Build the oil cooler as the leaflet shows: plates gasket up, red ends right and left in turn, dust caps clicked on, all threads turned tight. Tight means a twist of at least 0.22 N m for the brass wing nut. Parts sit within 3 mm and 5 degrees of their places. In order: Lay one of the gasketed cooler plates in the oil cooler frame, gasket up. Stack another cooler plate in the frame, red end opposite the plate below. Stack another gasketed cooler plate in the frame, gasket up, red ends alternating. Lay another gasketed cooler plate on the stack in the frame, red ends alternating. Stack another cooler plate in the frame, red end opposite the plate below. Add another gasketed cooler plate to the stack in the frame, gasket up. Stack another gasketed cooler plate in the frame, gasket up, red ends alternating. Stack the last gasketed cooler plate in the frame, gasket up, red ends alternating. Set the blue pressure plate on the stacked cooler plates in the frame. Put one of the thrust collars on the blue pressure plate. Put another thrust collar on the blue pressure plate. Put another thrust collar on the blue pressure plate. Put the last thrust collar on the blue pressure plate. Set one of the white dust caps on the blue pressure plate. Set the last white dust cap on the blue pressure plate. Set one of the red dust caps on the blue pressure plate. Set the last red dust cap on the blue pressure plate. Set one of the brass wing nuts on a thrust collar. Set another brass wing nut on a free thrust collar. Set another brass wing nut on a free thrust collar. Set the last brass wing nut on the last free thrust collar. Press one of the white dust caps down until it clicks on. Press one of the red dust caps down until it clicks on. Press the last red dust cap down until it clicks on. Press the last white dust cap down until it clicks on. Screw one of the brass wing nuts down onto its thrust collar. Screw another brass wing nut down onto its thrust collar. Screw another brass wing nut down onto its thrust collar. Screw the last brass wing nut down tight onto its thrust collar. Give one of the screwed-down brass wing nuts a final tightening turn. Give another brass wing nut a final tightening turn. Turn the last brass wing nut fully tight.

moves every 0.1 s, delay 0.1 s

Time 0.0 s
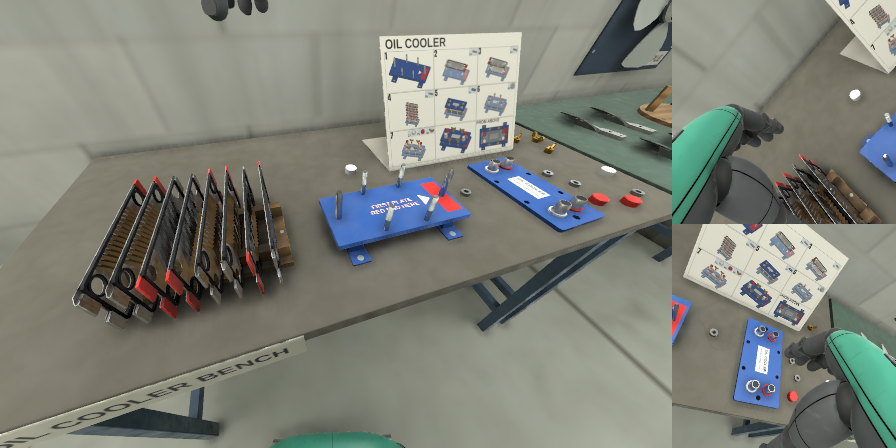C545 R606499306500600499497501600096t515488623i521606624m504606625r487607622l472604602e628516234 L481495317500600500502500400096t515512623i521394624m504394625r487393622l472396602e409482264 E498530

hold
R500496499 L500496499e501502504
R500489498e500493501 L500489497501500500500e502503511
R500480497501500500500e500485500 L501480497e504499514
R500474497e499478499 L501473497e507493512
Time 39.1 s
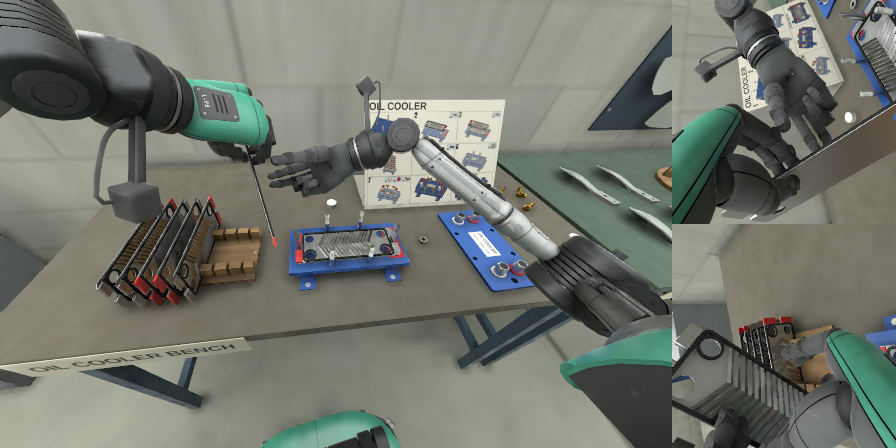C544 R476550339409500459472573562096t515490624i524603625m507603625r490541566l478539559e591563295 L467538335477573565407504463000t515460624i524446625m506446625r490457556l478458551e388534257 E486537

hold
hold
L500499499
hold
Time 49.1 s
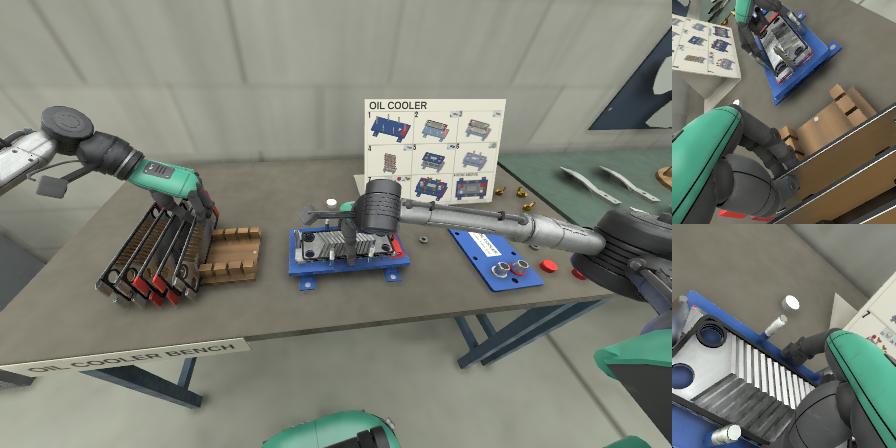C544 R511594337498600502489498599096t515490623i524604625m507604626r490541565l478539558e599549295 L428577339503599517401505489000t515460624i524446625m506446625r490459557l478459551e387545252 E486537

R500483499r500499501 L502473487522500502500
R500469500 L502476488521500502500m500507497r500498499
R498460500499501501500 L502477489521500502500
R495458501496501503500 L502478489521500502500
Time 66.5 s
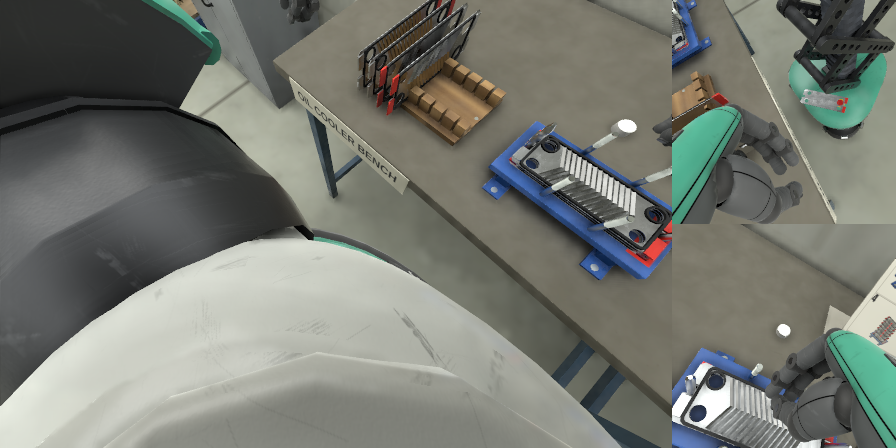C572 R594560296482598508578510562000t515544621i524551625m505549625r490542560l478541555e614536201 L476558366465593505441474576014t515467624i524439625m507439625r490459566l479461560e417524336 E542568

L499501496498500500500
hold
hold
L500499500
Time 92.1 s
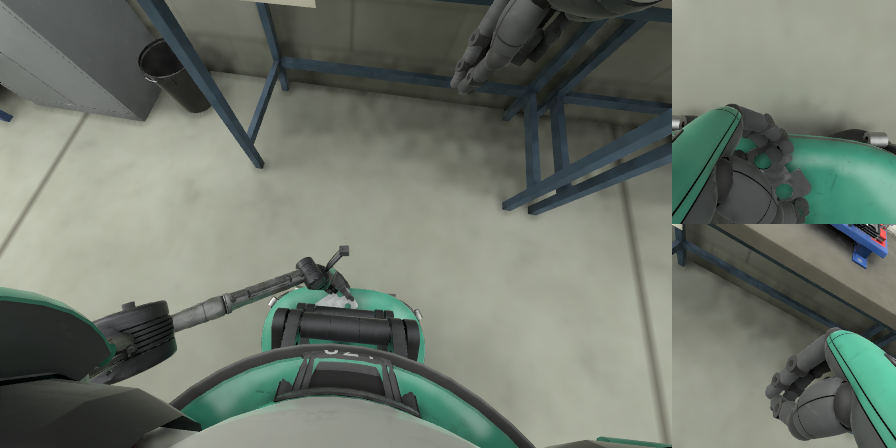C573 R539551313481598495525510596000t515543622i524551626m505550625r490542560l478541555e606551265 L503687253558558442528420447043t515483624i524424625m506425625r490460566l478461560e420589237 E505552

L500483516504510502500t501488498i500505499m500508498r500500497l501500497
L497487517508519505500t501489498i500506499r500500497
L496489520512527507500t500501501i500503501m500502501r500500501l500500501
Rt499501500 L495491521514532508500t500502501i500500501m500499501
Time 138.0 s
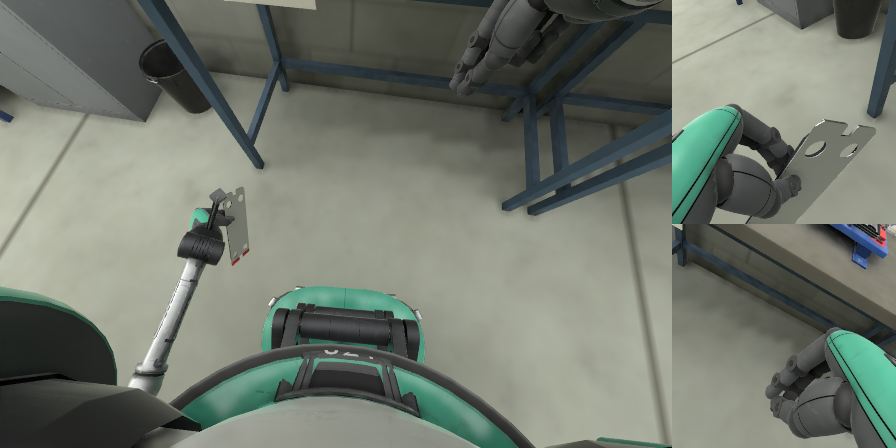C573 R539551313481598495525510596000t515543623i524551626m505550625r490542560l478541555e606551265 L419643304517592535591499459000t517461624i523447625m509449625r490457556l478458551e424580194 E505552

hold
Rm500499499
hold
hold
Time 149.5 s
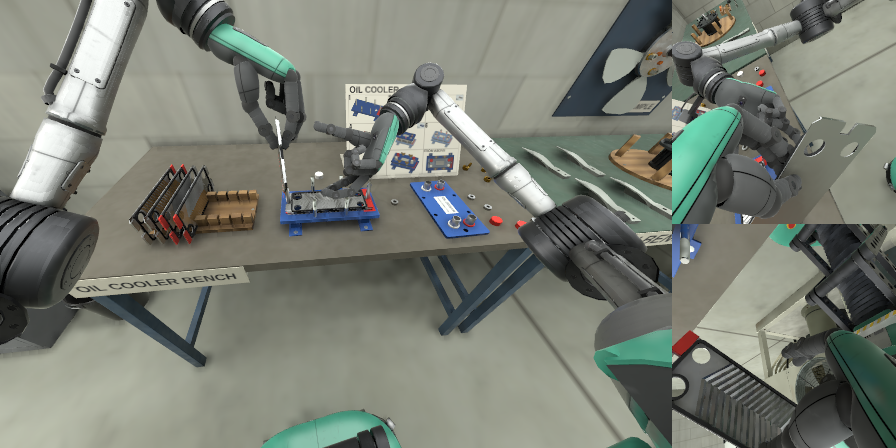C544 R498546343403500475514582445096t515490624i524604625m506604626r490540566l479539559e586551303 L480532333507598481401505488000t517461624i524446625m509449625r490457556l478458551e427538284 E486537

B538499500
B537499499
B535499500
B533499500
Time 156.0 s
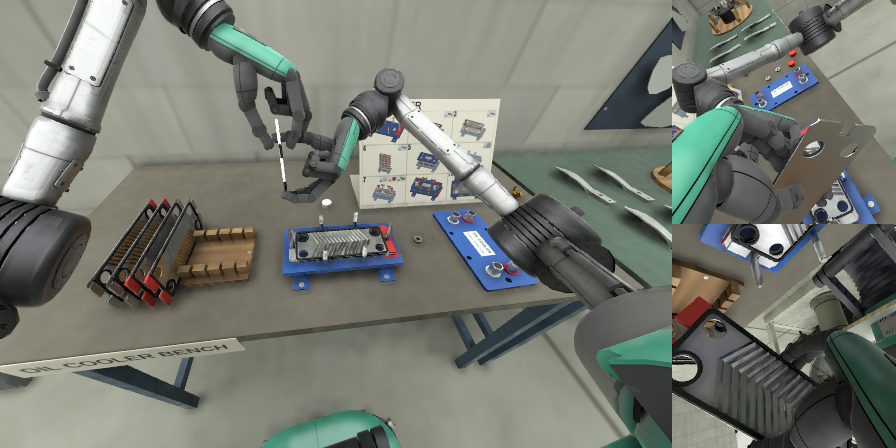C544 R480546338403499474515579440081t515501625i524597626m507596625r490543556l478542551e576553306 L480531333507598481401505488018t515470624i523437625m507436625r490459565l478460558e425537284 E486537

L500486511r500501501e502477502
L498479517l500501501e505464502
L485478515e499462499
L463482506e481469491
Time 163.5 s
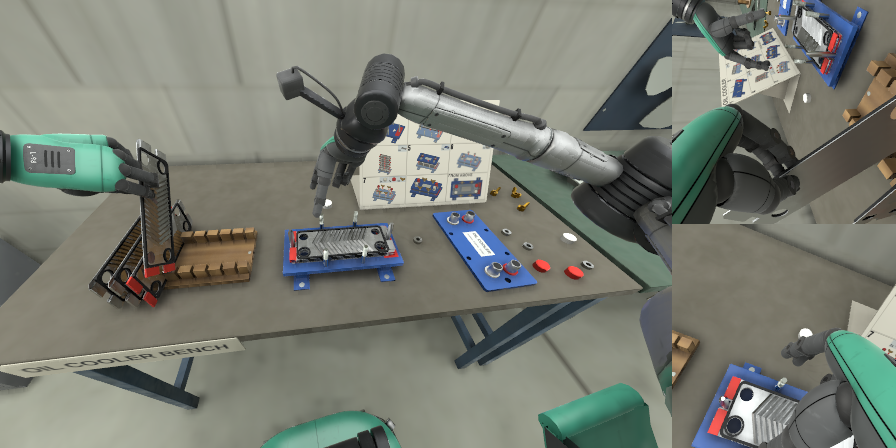C544 R490560339460587472495528596096t515490624i524603625m506604626r490540566l478539559e591532305 L420549331495573569401503489000t515460624i523446625m505447626r490458556l478458551e377545226 E486537

R479485504477510529500e504513497 L550483503500492500500
R484489503477510529500 L555486503500490500500
R490494502477509529500 L557488502500490500500
R493497502477509528500 L556489502500490499500
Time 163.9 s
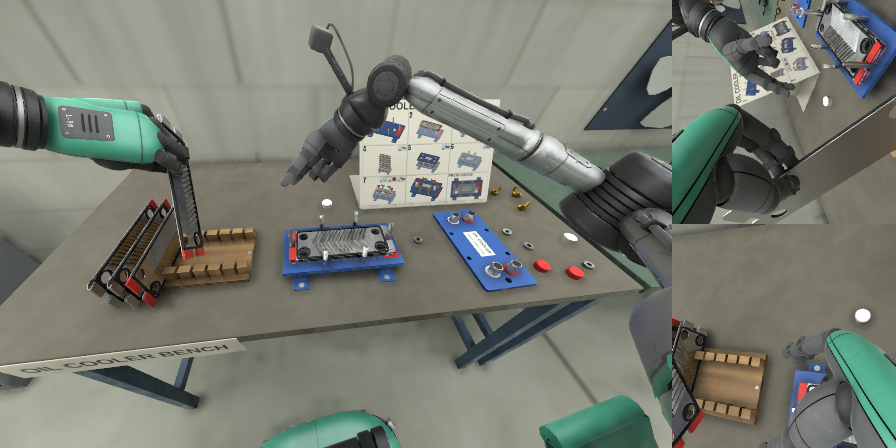C544 R481553340429556457491553584096t515490624i524603625m506604626r490540566l478539559e592537303 L437543332488573567402503479000t515460624i523446625m505447626r490458556l478458551e379546236 E486537

R493500500478509527500 L551491503500491499500e518496541
R491501498480509525500 L543491502500493500500i498509496r500499500
R487500495486506517500 L531493501500495500500
R485499493493502508500 L521495500500496500500
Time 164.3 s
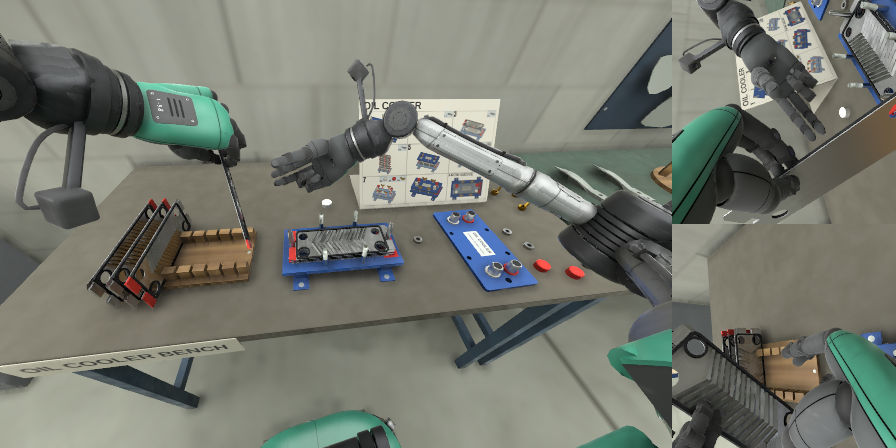C544 R476550340409506458475572565096t515490624i524603625m506604626r490540566l478539559e595549298 L460538334478573565406503465000t515460624i523446625m505447626r490458556l478458551e388544256 E486537

R489500494498501503500 L510497500
L503499500
R500500499500500500500 L501499500501500499500
hold
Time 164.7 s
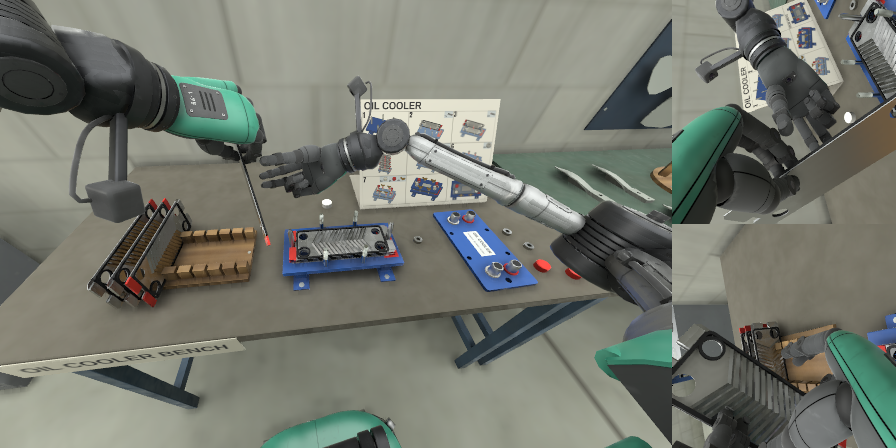C544 R472550339409500460472573562096t515490624i524603625m506604626r490540566l478539559e595550299 L464538334477573564407504462000t515460624i523446625m505447626r490457556l478458551e390544258 E486537

L500499499
hold
hold
hold
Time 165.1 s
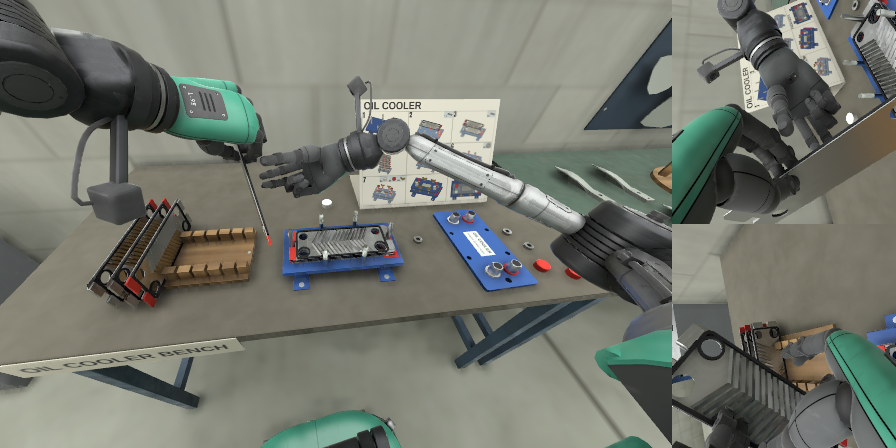C544 R472550339409500459472573562096t515490624i524603625m506604626r490540566l478539559e595550299 L464538334477573565407505462000t515460624i523446625m505447626r490457556l478458551e390544258 E486537

R500501499
hold
hold
R500499500
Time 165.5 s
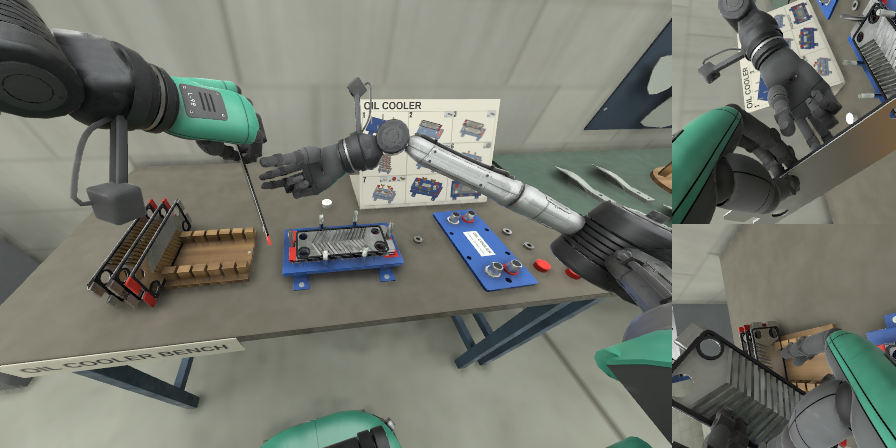C544 R472550339409500459472573562096t515490624i524603625m506604626r490540566l478539559e595550299 L464538334477573565407504462000t515460624i523446625m505447626r490457556l478458551e390544258 E486537

hold
R497500498500499499500
R491501493499498497500e494494506
R486501490499498497500 Lt500483493
R484500491
R488500493500500499500
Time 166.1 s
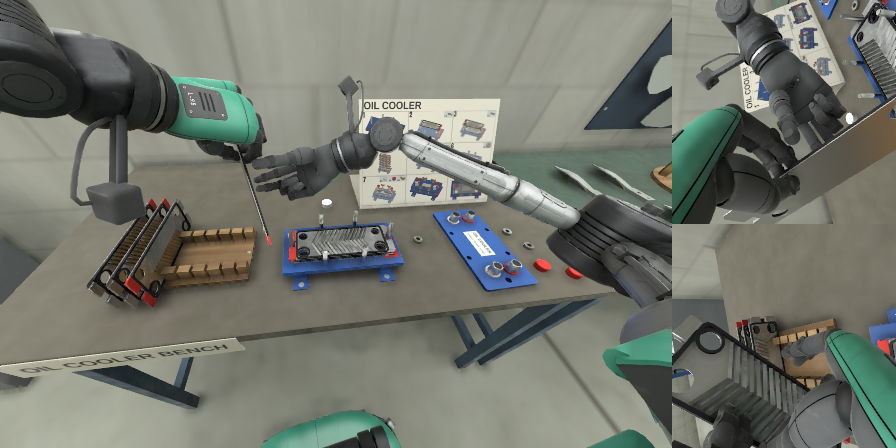C544 R468551336410502457473575561096t515490624i524603625m506604626r490540566l478539559e592548301 L464538334477573565407504462000t514460624i523446625m505447626r490457556l478458551e390544258 E486537

hold
hold
hold
R500500500t500507501i500495501m500496500
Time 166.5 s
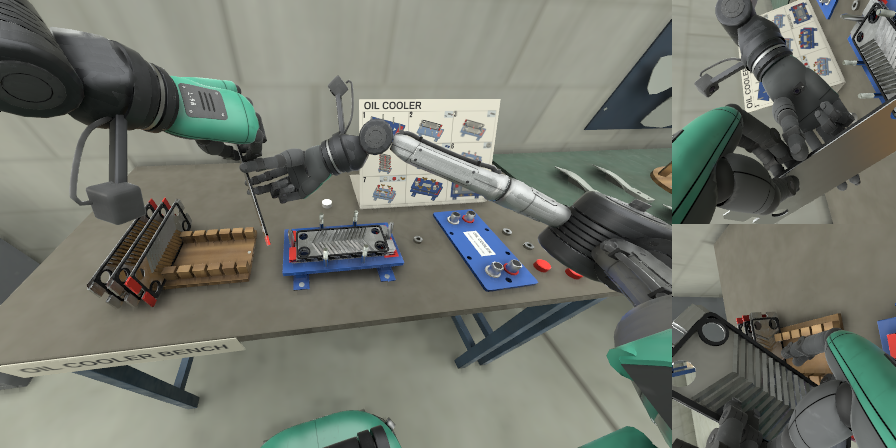C544 R466551335410503457474575561096t515490624i524603625m506604626r490540566l478539559e591548302 L464538334477573565407504462000t514460624i523446625m505447626r490457556l478458551e390544258 E486537

Ri500495501
Ri500495500m500496500
Rt500504500i500497500m500496500
Rm500496500
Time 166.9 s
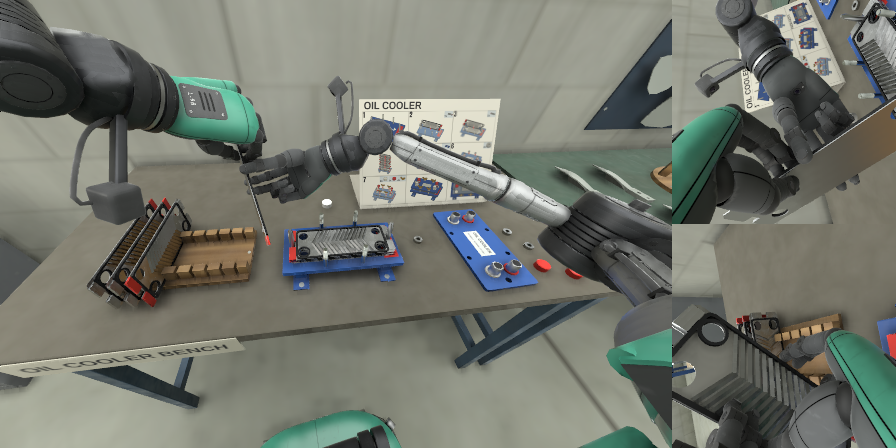C544 R466551335410503457474575561087t515497625i524597626m506600626r490540566l478539559e591548302 L464538334477573565407505462000t514460624i523446625m505447626r490457556l478458551e390544258 E486537

Rt500498500i500497500m500495500
Ri500501500m500495500
Rt500503500m500499500
Rt500511501i499498501m500497500r500500498l501500499
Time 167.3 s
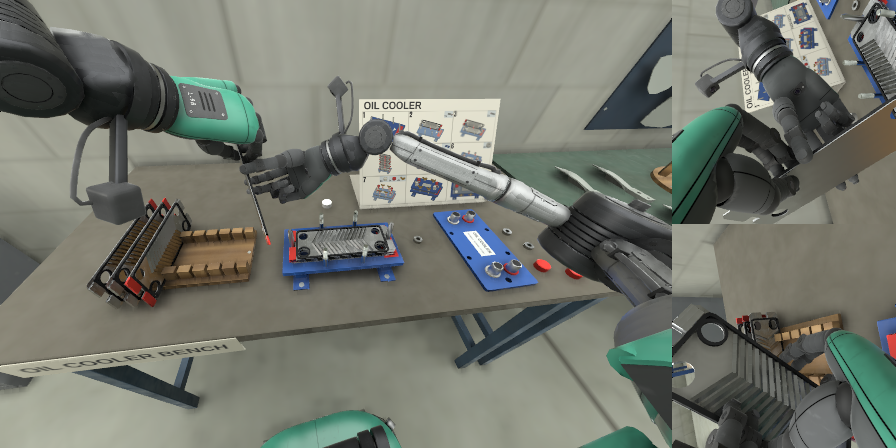C544 R466551335410503457474575561086t515495625i524597626m506595625r490540566l478539559e591548302 L464538334477573565407505462000t514460624i523446625m505447626r490457556l478458551e390544258 E486537

Rt500518501i499493501m500494500r500500497l501500497
Rt501518501i499492501m500491500
Rm500490500r500500497
Ri500493501r500500497l500500498
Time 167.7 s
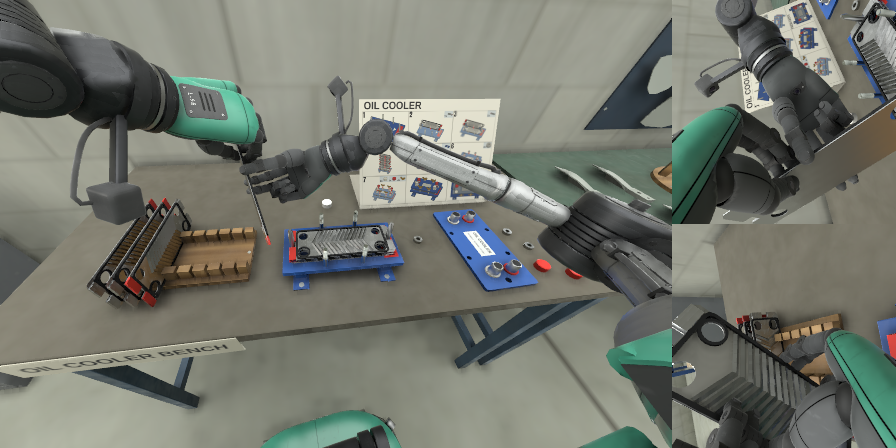C544 R466551335410503457474575561081t515499625i523596626m506596625r490540563l479539557e591548302 L464538334477573565407505462000t514460624i523446625m505447626r490457556l478458551e390544258 E486537

Rl500500498
Rr500500497l500501498
Rl501501498
Rr500501497l500501498
hold
Rr500501498l500500498
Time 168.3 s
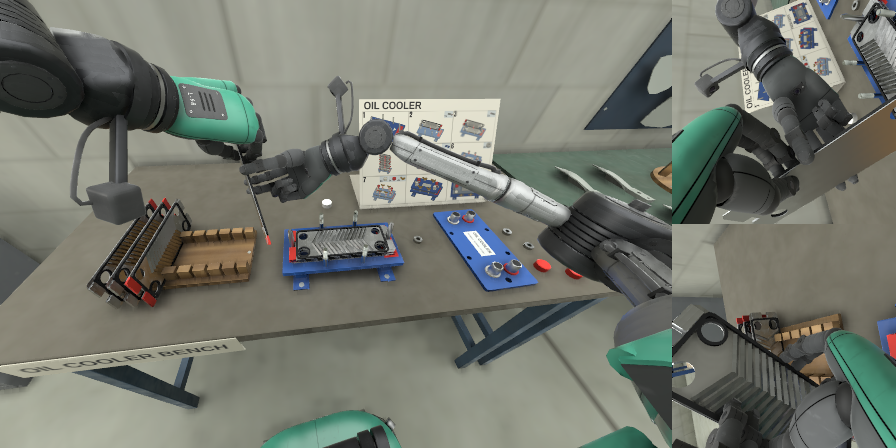C544 R466551335410503457474575561081t515499625i524596626m506596626r490541558l479541553e591548302 L464538334477573565407505462000t514460624i523446625m505447626r490457556l478458551e390544258 E486537

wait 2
Rr499501499l500501499 L500500500t500492497i499505498m500505497
Lt499500500i500501500m500501500
Lt500501500i500499500m500499500
Lt500501500i500498500m500498500
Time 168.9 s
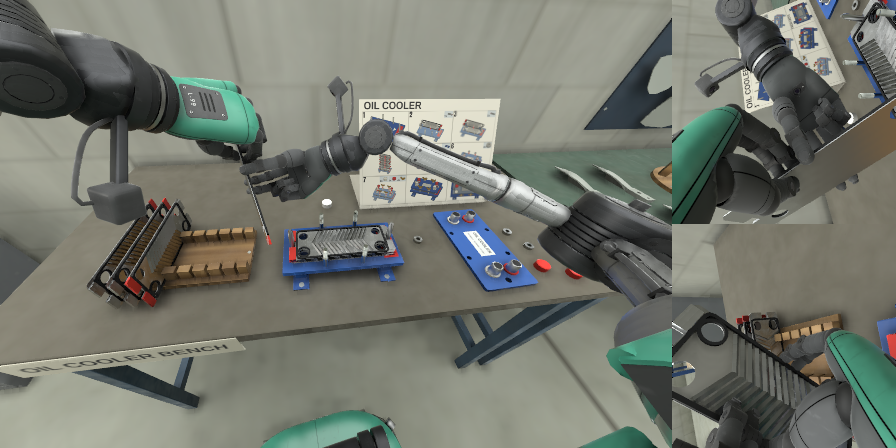C544 R466551335410503457474575561081t515500625i524596626m506596626r490542556l478541551e591548302 L464538334477573565407505462001t514462625i523446625m505447626r490457556l478458551e390544258 E486537

Lt500501500i500497500m500497500
Lt500502500i500497500m500497500
Lt500507500i500493500m500492500r500501504l501502502
Ll500501502
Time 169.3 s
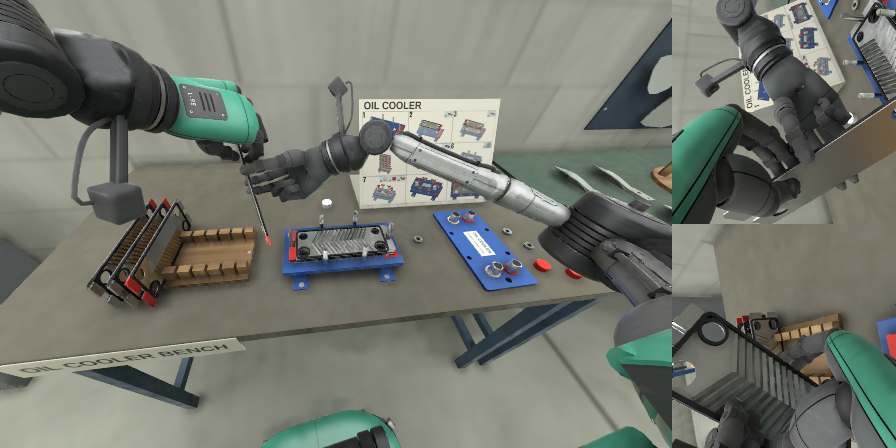C544 R466551335410503457474575561081t515500625i524596626m506596626r490542556l478542551e591548302 L464538334477573565407505462006t514464625i523443625m505443626r490457556l478458551e390544258 E486537

Lt501505500m501495500r500502507l501502506
Ll500500504
Lr500499503l500501502
Lr500500502l500500502
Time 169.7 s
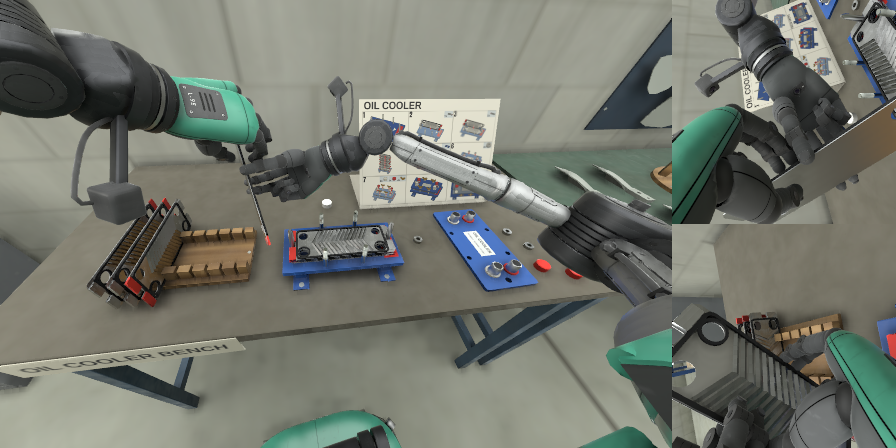C544 R466551335410503457474575561081t515500625i524596626m506596626r490542556l478542551e591548302 L464538334477573565407504462018t515470625i523437625m506437626r490459563l478460556e390544258 E486537

Lr500500502
hold
L501497497l501500502
L503493494r500501501
L507486489
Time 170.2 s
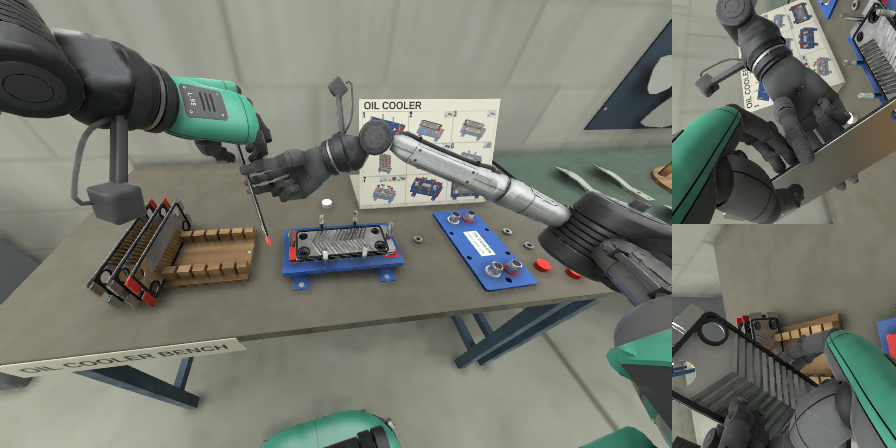C544 R466551335410503457474575561081t515500625i524596626m506596626r490542556l478542551e591548302 L464537333477573565407504462018t515470625i523437625m506437626r490459565l479460559e390543258 E486537

L510479484l500501501
R510501501505498495500 L499478478
R527504502513495484500 L475483471499500500500
R539505503520492477500 L456495475496501499500t500499500
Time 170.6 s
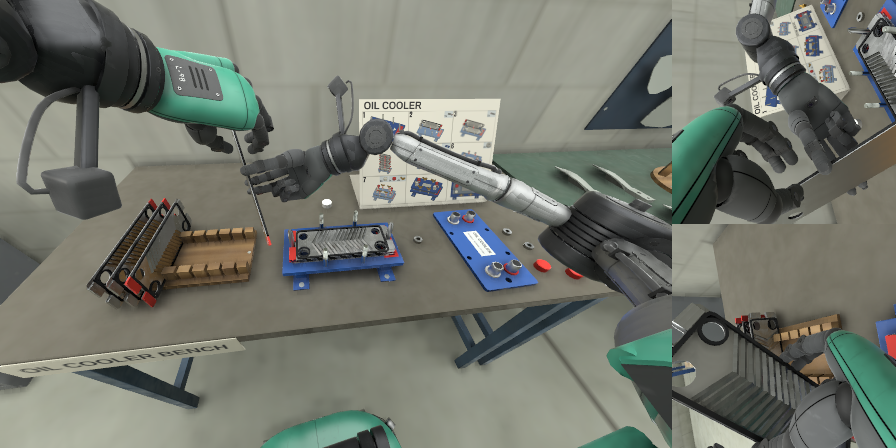C544 R469552335411510456476573564081t515500625i524596626m506596626r490542556l478542551e593545301 L465529326477573565407505463018t515470625i523437625m506437626r490460566l478461560e387540256 E486537

R542506502523491474500 L449509487491503498500
R541508503523491473500 L449521502487505496500m500501500
R538509503523492473500 L450529514483506495500
R534509503523491473500 L451533520481507495500i500501500
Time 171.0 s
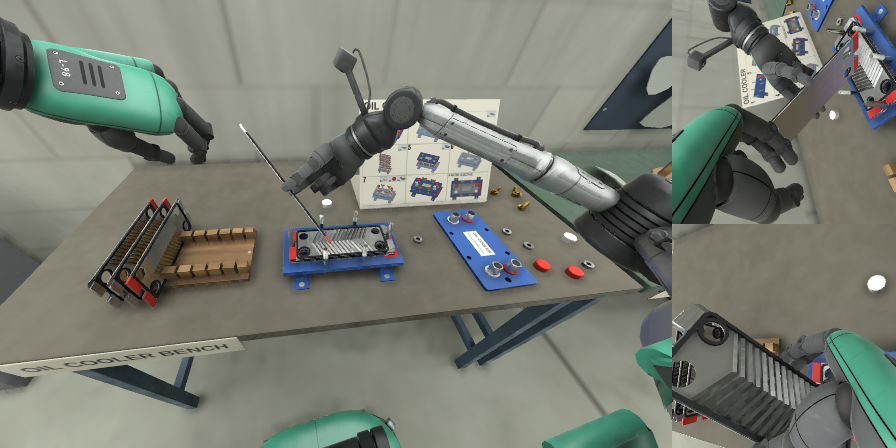C544 R487557337429555457492555583081t515500625i524596626m506596626r490542556l478542551e598537299 L444535322484582555406503467017t515469625i523437625m506437626r490460566l478461560e380543241 E486537

R529509501523491473500e503483499 L451534521481507495500
R523510500522491473500 L451535520481507495500t500499500
R519510499522492474500 L450535520481507496500
R515513498522492474500 L451536520481507496500i500501500m500501500
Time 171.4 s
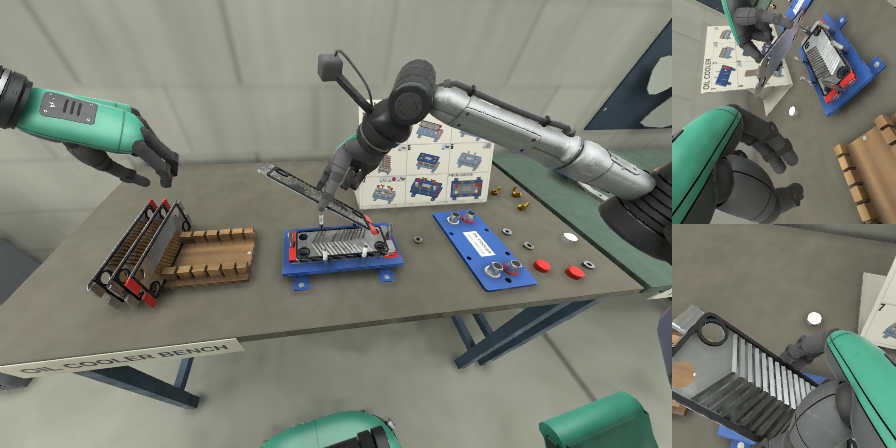C544 R500563338461588473497528596081t515500625i524596626m506596626r490542556l478542551e598532299 L424550330496595531403503477016t515468625i523438625m506438626r490460566l478461560e382546245 E486537

R513515498522492475500 L452535521481507496500t500499500
R511518498518493478500 L457535518483506497500
R508522499513495484500 L467534514487505498500
R505523499508496491500 L479530509492503499500
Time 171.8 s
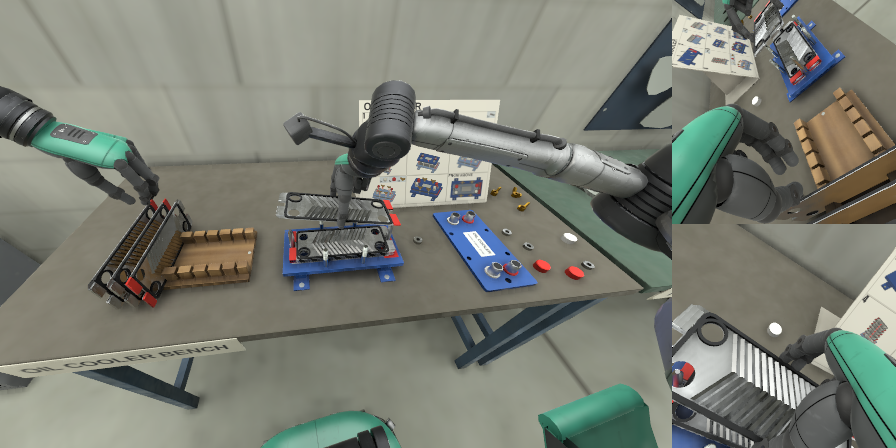C544 R506570338494600498491502600081t515500625i524596626m506596626r490542556l478542551e596532301 L406565336505600506401506486014t515467625i523439625m506439626r490460566l478461560e390545258 E486537

R503519499504498496500e500503500 L491523503
R501512499 L497515500
hold
hold
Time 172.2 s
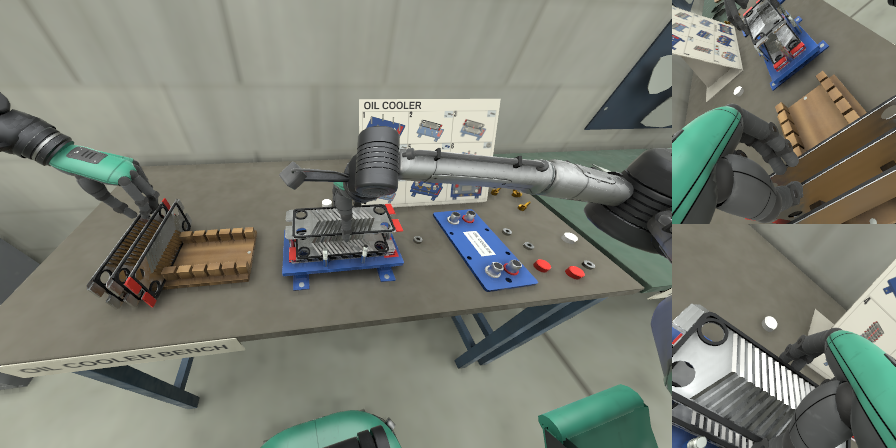C544 R507577338500600503488497599081t515500625i524596626m506596626r490542556l478542551e596533301 L402574337506600501401506488014t515467625i523439625m506439626r490460566l478461560e392546260 E486537

hold
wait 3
Rt499517501r500501499
R501498500
hold
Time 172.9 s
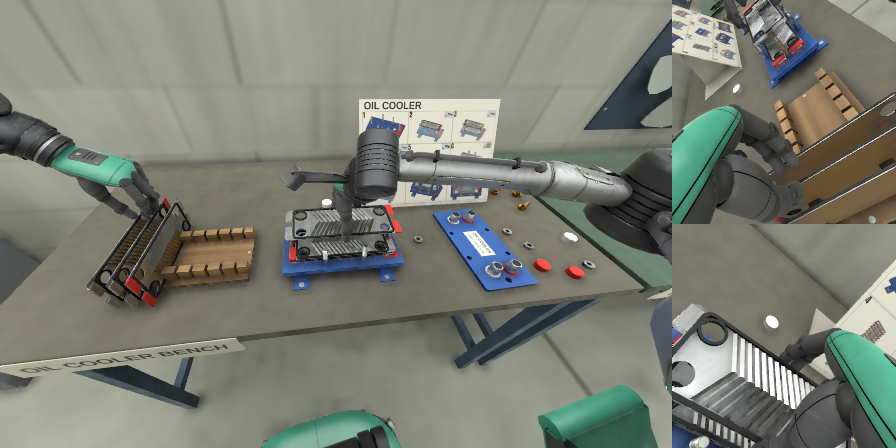C544 R508577338500600503489497599081t515500625i524596626m506596626r490543556l478542551e596533301 L402574338505600501401505488014t515467625i523439625m506439626r490460566l478461560e392546260 E486537

hold
hold
R499505499499500500500 L501506500
R499510498 L501512500499501500500
R500515498 L500514500
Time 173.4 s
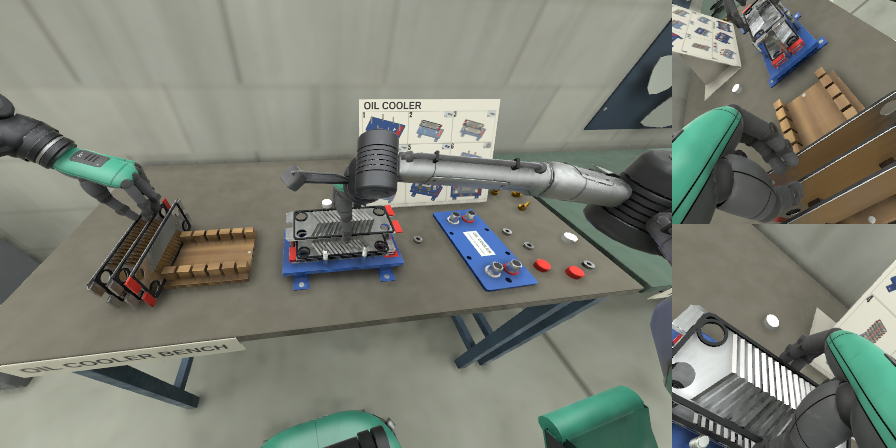C544 R507579338500600502489498599081t515500625i524596626m506596626r490543556l478542551e596534301 L402576338505600501401505488014t515467625i523439625m506439626r490460566l478461560e392547260 E486537

R500517500 L500513500
R500521500 L500513500
R500523500 L500512499t500497500i501502500m500503500
R500521499 L500508499t500495500i501505500m500506500
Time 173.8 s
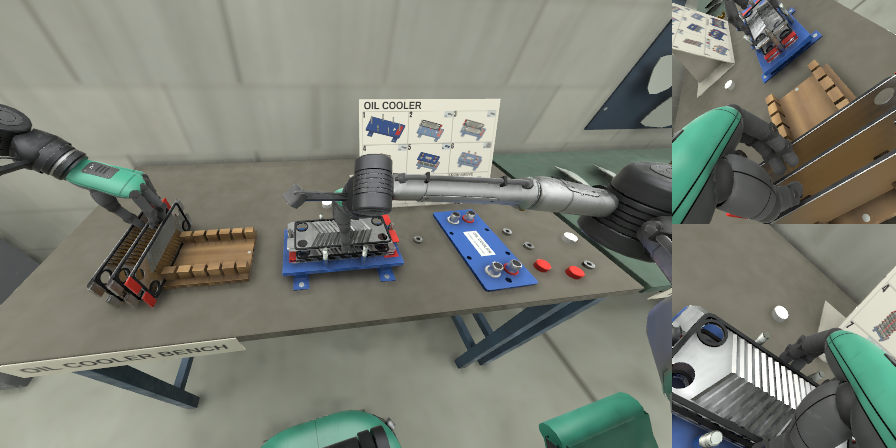C544 R507588338500600502489498599081t515500625i524596626m506596626r490543556l478542551e596537301 L402581338506600501401506488012t515467625i523439625m506440625r490460566l478461560e392548260 E486537

R500514500 Lt500495500i500505500
R500507500t501516501 Lt500495500i500505500m500504501
R499502500t501512501i500494501m499492500 Lt500495500i500505500m500504500
Rt500504500i500498500m500497500 Li500505500m500505500
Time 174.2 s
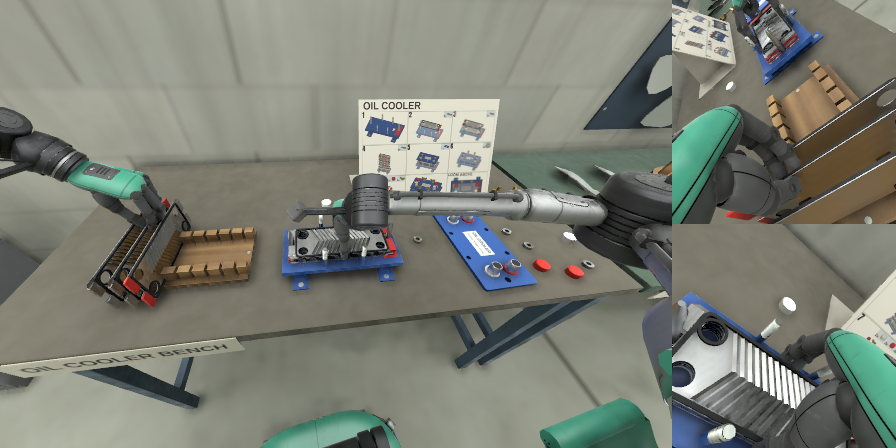C544 R507592338500600502489498599081t515500625i524596626m506596626r490543556l478542551e595539301 L402581338506600501401507489002t515462625i524445626m506445626r490460566l478461560e392549260 E486537

Rt500499500i500501500m500501500 Lt500496498i499502499m500501499
Rt500499500i500501500m500501500 Lt501489496i498504498m500503498r500499498l501499498
Rt500498500i500502500m500502500 Lt502482493i498506497m500506496r500500497
Rt500498500i500502500m500503500 Lt502482493i498507497m499508496l501500497
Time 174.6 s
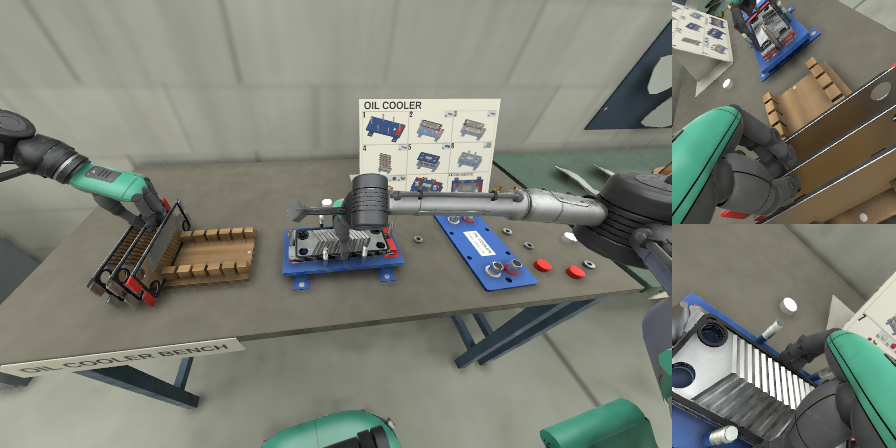C544 R507592337500600502489498599085t515497625i524598626m506598626r490543556l478542551e596539301 L402583338506600500401506488000t515460624i523446625m506446625r490459564l479461558e392549259 E486537

Rt500495500i500505500m500505500r500499501l500499501 Li498508497r500500497l501500497
Rt500494500m500505500r500499502 Lr500500497
Rr500498506l501498505 Li499509497m500509496r500500497l500500498
Ri500501500r500499505l501499504 Lr500500497l500500498
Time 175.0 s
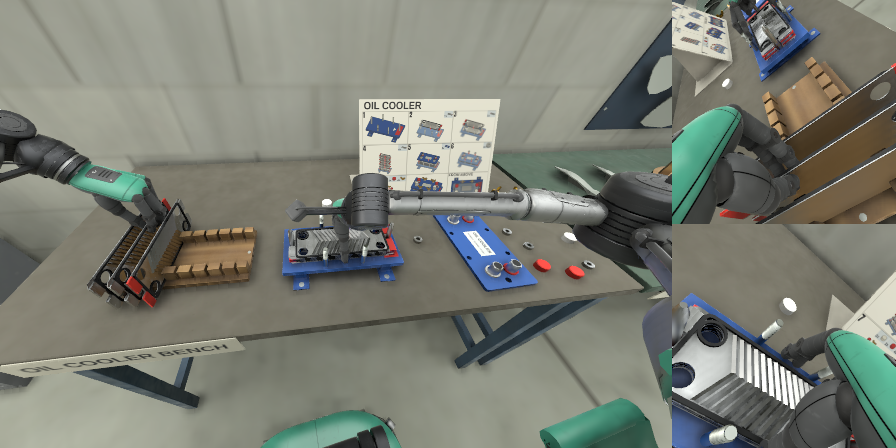C544 R507592337500600502489498599095t515492624i524601626m506603626r490541558l478540553e596539301 L402583338505600500401505488000t515460624i523446626m506446625r490460561l479461555e392549259 E486537

Rt500498500l501498504
Rr500500502l500500504 Lr500499497l500499498
R500499500r500500502l500500504 L500498499502500500500
R500496500r500500502 L501487495511500501500e484501478
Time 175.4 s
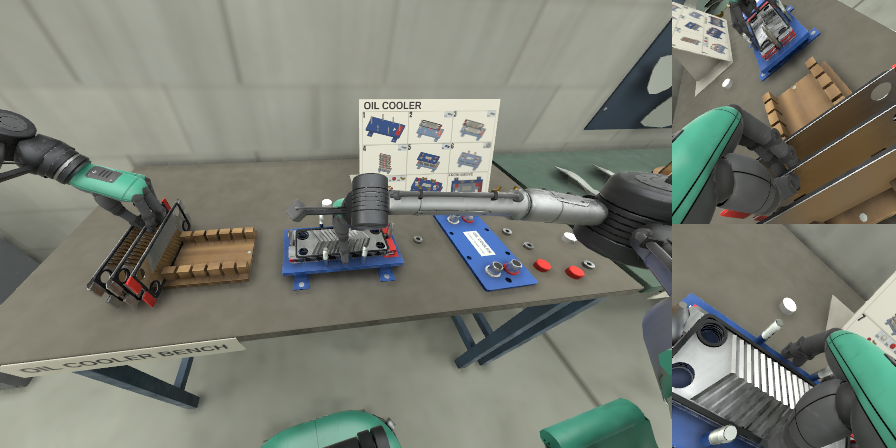C544 R507592337500600502489498599096t515490623i524603625m506603626r490541563l478539558e596539301 L402582338505600501401505488000t516460624i524446626m507446625r490459558l479460553e392549259 E486537

R500490500r500500502 L501474490520500502500r500499498l500499498
R500474499r500500502e498486502 L502468485525500503500
R499459499499501501500r500500502 L502469484526500503500
R494454500495502505500 L502472485526500503500m499508496r499498499l500499499
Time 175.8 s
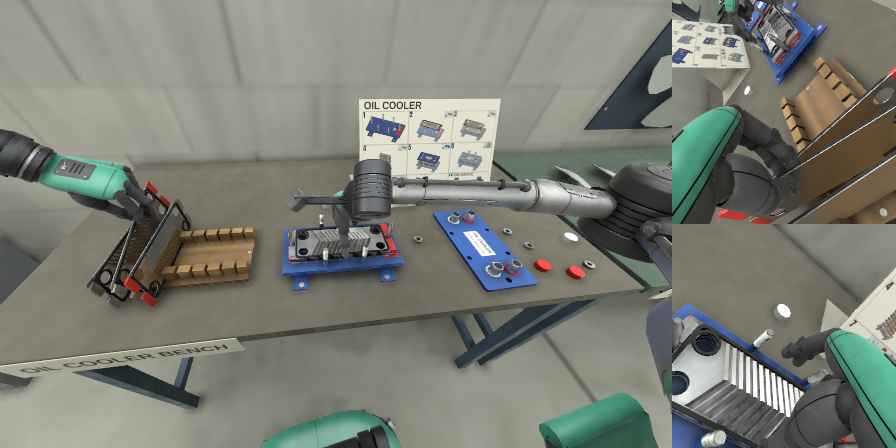C544 R507582338500600502489498599096t515490623i524603625m506603626r490541565l478539560e596534301 L403571334501594533401504490000t516460624i524446626m507446625r490459556l478459551e382550241 E486537

R486456502491503510500 L502474486526500502500
R475460505485506518500 L502476486525500502500
R467464507479508526500 L501474486523500502500
R464469507476509530500 L501463492514500502500
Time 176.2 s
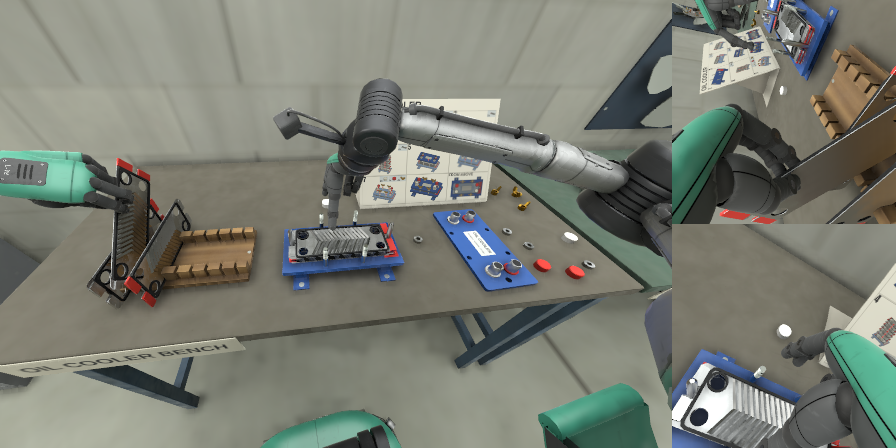C544 R497565339475595483495517598096t515490623i524603625m506603626r490541566l478539560e592531303 L403560330497576565400504491000t516460624i524446626m507446625r490457556l478458551e376546220 E486537

R465472506475509531500e492507504 L502451498
R471478506474510532500e498511500 L504447502501500500500
R478484506474510532500e504517496 L509452502
R485491504474510532500e510523492 L526469502500497500500
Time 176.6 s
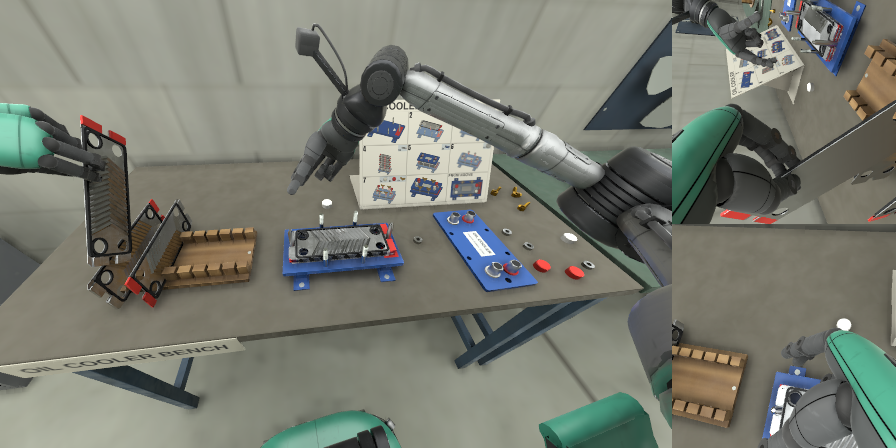C544 R482554340434563459493550587096t515490623i524603625m506603626r490541566l478539560e591536304 L405540329496573568400503491000t516460624i524446626m507446625r490457556l478458551e376544225 E486537

R490495501475510532500 L543486502500494500500
R492499500475510531500 L554497503500493500500
R491500499477509528500 L557498503500492499500
R487501496484507520500 L558501504500492499500e506501523
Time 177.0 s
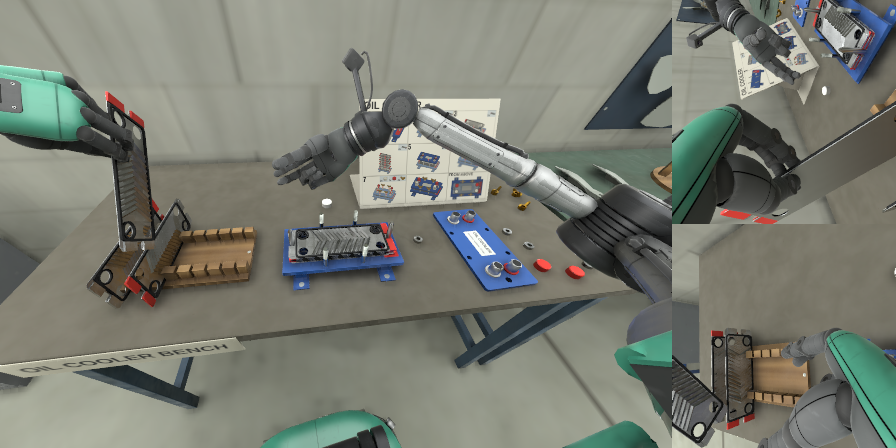C544 R477550340411512457477571567096t515490623i524603625m506603626r490541566l478539560e595547299 L425536331489573567402503481000t516460624i524446626m507446625r490457556l478458551e377544232 E486537

R485501493492504511500 L557501504500493500500
R489500494497501504500 L557501503500493500500
R496500498499500501500 L556501503500492499500
L552501503501493499500
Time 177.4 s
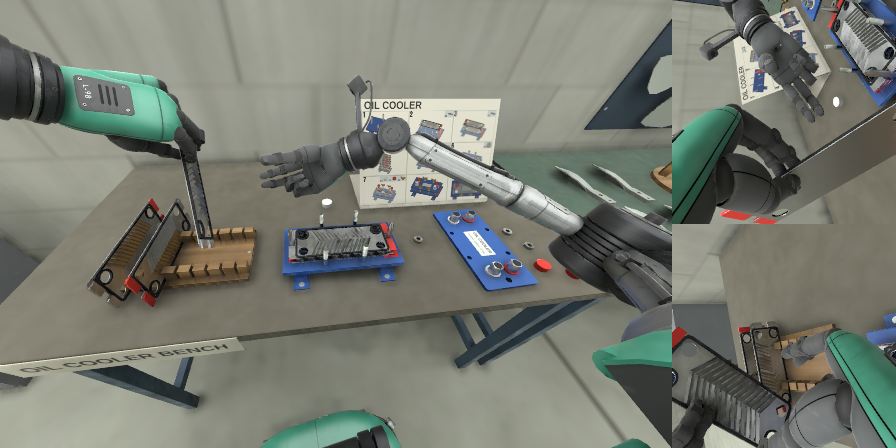C544 R472550339409500459472573562096t515490623i524603625m506603626r490541566l478539560e594550299 L448537332482573565405503470000t516460624i524446626m507446625r490457556l478458551e383545246 E486537

L545500503501494500500
R500500499 L533500502500496500500
L522499501500497500500
L511500500
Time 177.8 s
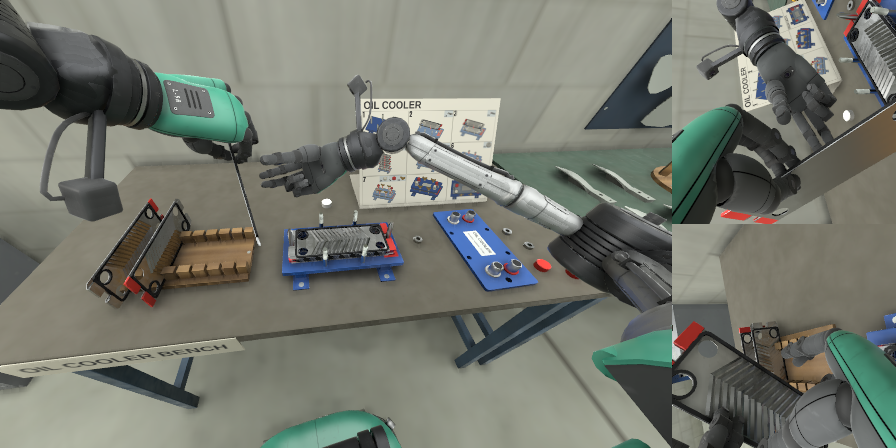C544 R472550339409500459472573562096t515490623i524603625m506603626r490541566l478539560e594550299 L463537334477573564407503463000t516460624i524446626m507446625r490457556l478458551e390545258 E486537

hold
hold
L500499499
R499500499
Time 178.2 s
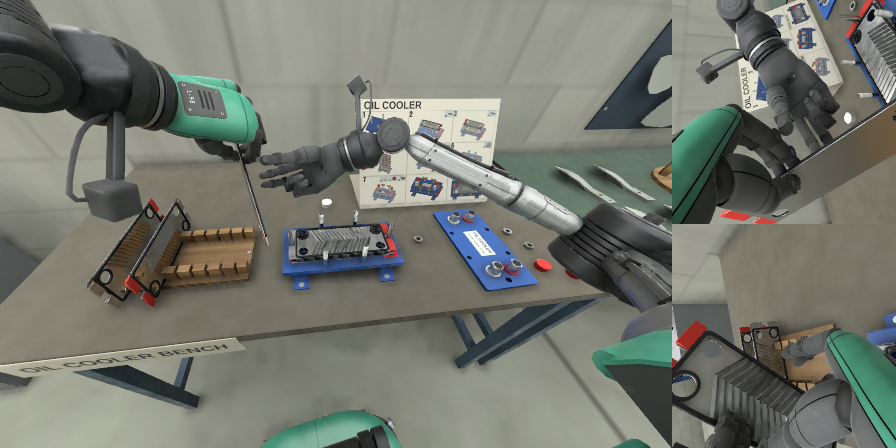C544 R472550339409500459472573562096t515490623i524603625m506603626r490541566l478539560e594550299 L464538334477573564407504463000t516460624i524446626m507446625r490457556l478458551e391545259 E486537

R494503495499499501500
R488505491
R484504489499499501500
R483501490
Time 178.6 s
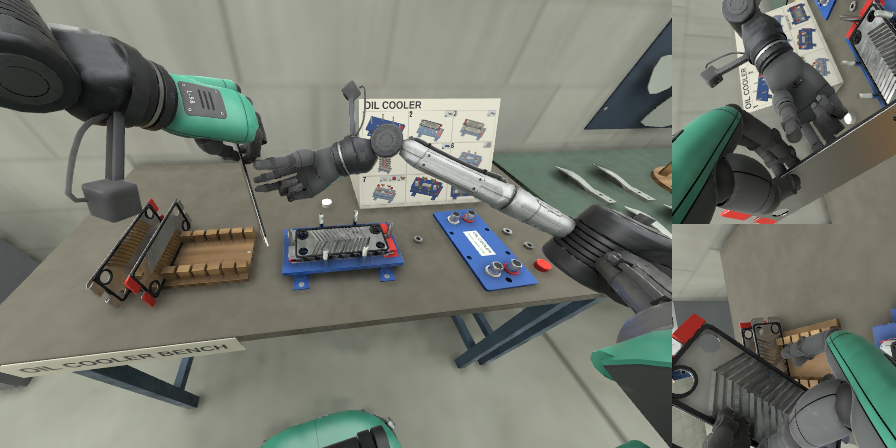C544 R468551336409498458471574561096t515490623i524603625m506603626r490541566l478539560e592552300 L464537334477573564407504463000t516460624i524446626m507446625r490457556l478458551e391545259 E486537

R489500494
R496499498
hold
Rt500504501i500497500m500498500
